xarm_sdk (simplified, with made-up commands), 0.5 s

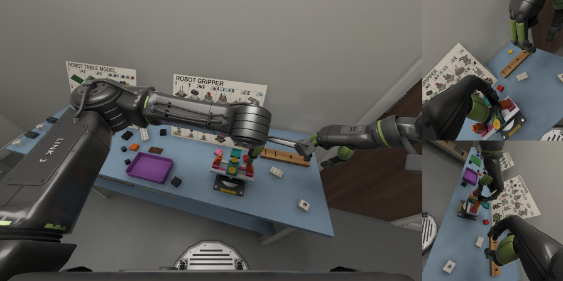R 342 -307 1042, 1 -1 -100, 64 77 0, 25, tips 15 27 124, 24 67 125, 7 67 125, -10 40 66, -22 39 59. L 372 -131 1015, -7 0 -100, -90 44 6, 10, tips 14 -33 123, 23 -55 124, 5 -62 125, -11 -43 56, -22 -42 51. Base. Head 0 49. Camera 100 -3 1403, 66 0 -75, 0 -100 0
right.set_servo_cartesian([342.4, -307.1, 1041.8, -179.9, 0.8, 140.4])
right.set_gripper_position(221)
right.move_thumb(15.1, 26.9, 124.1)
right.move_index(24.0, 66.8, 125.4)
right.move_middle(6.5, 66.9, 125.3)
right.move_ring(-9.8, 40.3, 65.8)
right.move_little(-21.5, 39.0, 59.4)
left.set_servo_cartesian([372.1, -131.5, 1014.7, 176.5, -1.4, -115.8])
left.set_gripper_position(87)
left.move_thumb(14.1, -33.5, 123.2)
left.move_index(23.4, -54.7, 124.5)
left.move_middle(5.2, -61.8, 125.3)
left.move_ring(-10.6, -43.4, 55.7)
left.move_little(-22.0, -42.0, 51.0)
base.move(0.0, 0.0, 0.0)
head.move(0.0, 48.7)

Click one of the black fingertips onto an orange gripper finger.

right.set_servo_cartesian([342.4, -307.0, 1041.8, -179.9, 0.8, 140.4])
right.set_gripper_position(220)
right.move_thumb(15.1, 27.0, 124.1)
right.move_middle(6.5, 67.0, 125.3)
right.move_ring(-10.0, 40.0, 65.7)
right.move_little(-21.3, 39.0, 59.5)
left.set_servo_cartesian([370.5, -131.5, 1014.6, 178.9, -1.7, -115.9])
left.set_gripper_position(3)
left.move_thumb(12.1, -46.7, 118.5)
left.move_index(23.0, -53.4, 124.0)
left.move_middle(5.2, -49.7, 119.6)
left.move_ring(-10.8, -43.8, 55.4)
left.move_little(-21.6, -42.0, 51.0)
head.move(-0.1, 48.7)
